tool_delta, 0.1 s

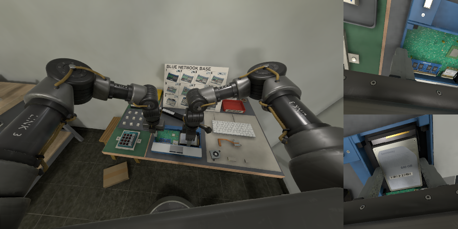R 100 593 345, 0 100 0, -15 0 -99, 69. L -95 584 369, 0 100 0, 99 0 -14, 0. Base. Camera 611, 0 74 67, 100 0 0

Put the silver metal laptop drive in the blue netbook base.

R506500502500500500490 L500500511500500500501 B500500500
